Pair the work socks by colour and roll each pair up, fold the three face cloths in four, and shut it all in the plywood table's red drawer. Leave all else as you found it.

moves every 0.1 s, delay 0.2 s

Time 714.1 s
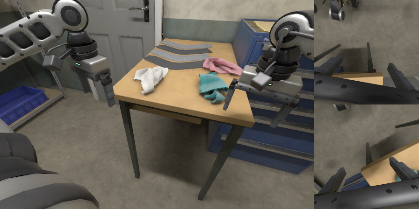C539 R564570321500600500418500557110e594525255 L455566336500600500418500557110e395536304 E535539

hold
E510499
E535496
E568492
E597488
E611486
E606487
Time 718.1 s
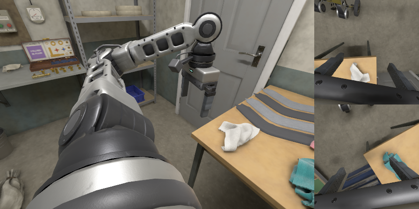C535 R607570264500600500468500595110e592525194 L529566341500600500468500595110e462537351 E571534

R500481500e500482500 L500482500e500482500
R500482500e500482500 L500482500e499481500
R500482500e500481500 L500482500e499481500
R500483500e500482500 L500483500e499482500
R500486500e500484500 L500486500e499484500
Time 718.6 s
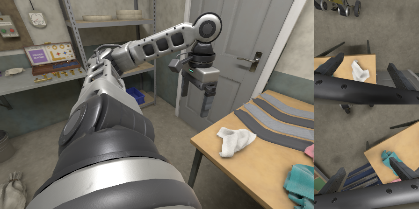C535 R607570264500600500468500595110e592525194 L529566341500600500468500595110e462537351 E571534

R500490500e501487500 L500490500e498487499
L500495500e499492500
hold
hold
L500499500
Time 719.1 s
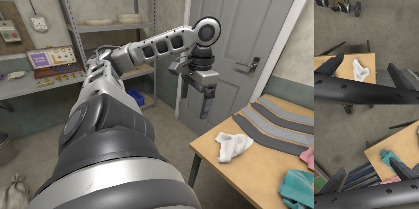C535 R607572264500600500468500595110e592526194 L529568341500600500468500595110e462538351 E571534

hold
hold
R497507489500500499500 L502508495501500499500
R492517473501500497500 L506519488501500497500
R489524463502500495500 L508526483501500495500
R488525461502500495500 L508527482502500495500
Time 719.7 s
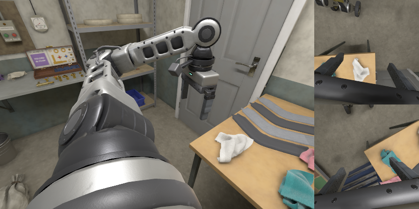C535 R607573262501600500468500595110e593527191 L529569340501600500468500595110e461538350 E571534

R488525462501500495500 L507527483502500495500
R488525462501500495500 L508527483501500495500
R488525462502500496500e499506477 L508527482501500494500e500506500
R488525462502500496500e493511459 L508527482502500495500e503505500
R489524461502500495500 L508527483502500495500
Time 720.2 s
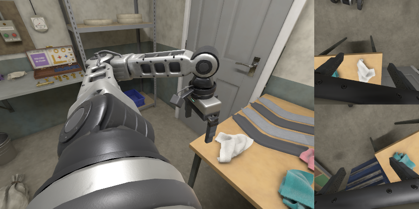C535 R600587242510599503468500595110e595533168 L533584331509600503468500595110e460540350 E571534

R488525461502500495500 L508527483501500495500
R488525462501500496500 L508527483501500495500
R488524462501500496500 L508527483502500495500
R489524462501500495500 L508526483502500495500
R488525462501500495500 L508526483501500494500e531474505
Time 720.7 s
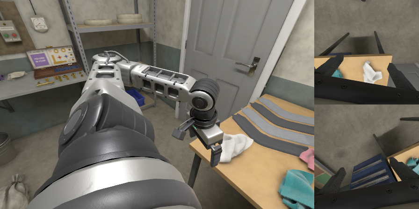C535 R594601221519598507468500595110e589539146 L538599322519598507468500595110e464539351 E571534

R488525462501500495500 L508527483501500494500e543468504
R489525462502500495500 L508526483502500495500e555471501
R489525462502500496500 L508527483502500496500e559485497
R489523462501500496500 L509526483501500495500e556496494
R491517473501500497500 L506519487500500496500e539501494
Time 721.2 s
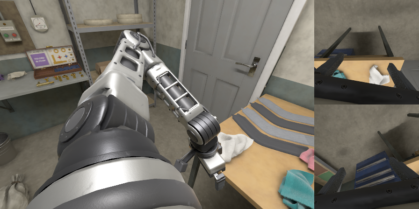C535 R588614200528595510468500595110e576544125 L542614313528596510468499595110e485525354 E571534

R496507489 Le515501497
hold
hold
L500500500
hold
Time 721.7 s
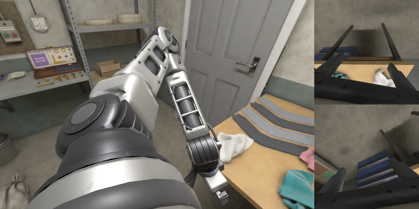C535 R584621189532594511468499595110e565545115 L544621307532594511468500595110e501524352 E571534

R500500500
L500499502
L501498505501499499500
L502497510503499498500
L503495515504499497500e485502503
L504493519505498497500e480504504
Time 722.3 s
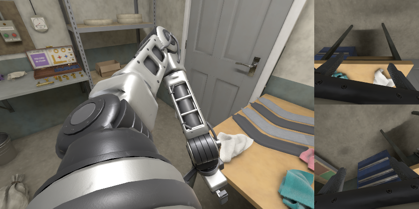C535 R585621189532594511468500595110e565545115 L544621308533594512467500595110e500524352 E571534

L504492523506497497500e478504504
L503491527506497496500e472504503
L501491529507496496500e469508503
L499490530508495497500e467513502
L497490531508495497500
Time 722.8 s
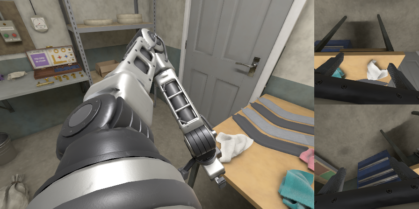C535 R584621189532594511468500595110e565545115 L546617319538590522463493593110e489526354 E571534

L496491531507495497500
L493493530507494498500
L491495528507494499500
L489496524506494500500
L488499520504494500500e467538485
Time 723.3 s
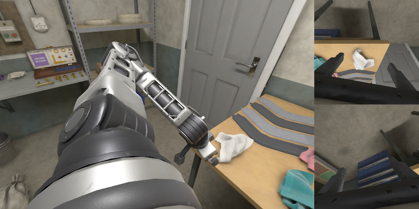C535 R585621189532594511468500595110e565545115 L544613336539584537454483587110e470535353 E571534

L489502515503495501500e470541483
L490506510501495502500e477544480
L492508504500496502500e483546477
L495510498499497502500e488547475
L498512492497499502500e494547473
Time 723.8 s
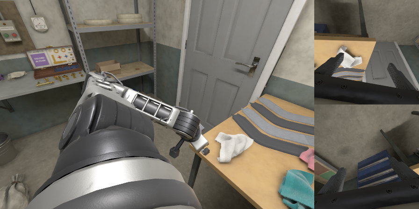C535 R585621189532594511468500595110e565545115 L538613345534582546446476581110e453555345 E571534

L502513487495500502500e500546471
L505513483494501502500e505545469
L509511479494503502500e511542468
L512510476494504502500e515539469
L515508474493505501500e518535470
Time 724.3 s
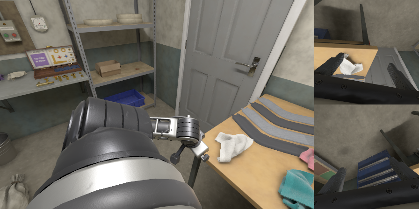C535 R585621189532594511468500595110e565545115 L538619341530586541446480581110e451580329 E571534

L516505473493506500500e520531470
L517503472493506500500e521527471
L518501473494507499500e522522474
L518500475495507499500e521518476
L516499477495506499500e520515479
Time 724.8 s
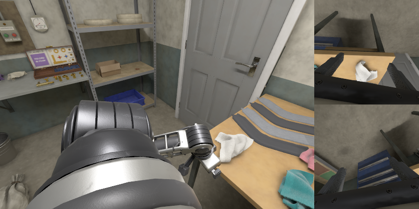C535 R585621189532594511468500595110e565545115 L546623326532591527454490588110e461599313 E571534

L514498479496506499500e518511482
L512497482497505499500e515509485
L509497486497504499500e512506488
L506498490498503499500e508504491
L504499495499502500500e505502495
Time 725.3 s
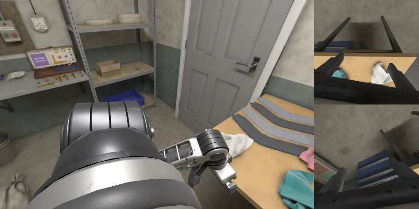C535 R585621189532594511468500595110e565545115 L555622314536592516465498594110e472606302 E571534

L502499498
hold
hold
hold
R499500501
R498501503501501501500
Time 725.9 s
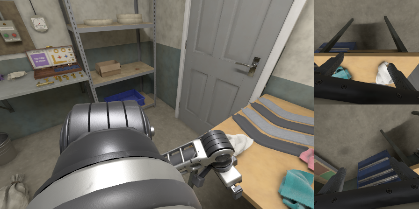C535 R585621189532594511468500595110e565545115 L556621312537592513468500595110e474607300 E571534

R496502505503502504500
R494503508506504506500
R491503511508506508500
R489503514509508511500
R487502518511510513500
